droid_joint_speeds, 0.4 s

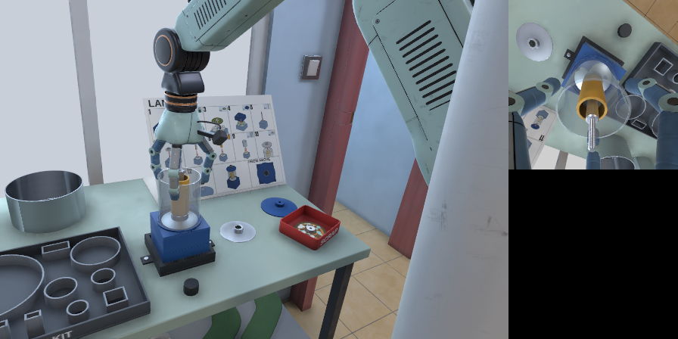R joints -19 28 92 -2 55 -74, 500 175 182, 0 1 -100, -7 100 1, 90, tips 0 -54 147, 46 26 147, -46 26 147. Torso joints 309. Camera -107 358 503, 79 -46 -41, -46 -88 10

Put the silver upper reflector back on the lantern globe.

[-0.01, -0.01, -0.03, -0.02, 0.06, 0.01, 0.32, 0.000, 0.000, 0.000, 0.000, 0.000, 0.000, 0.000, 0.000, 0.000, 0.000]
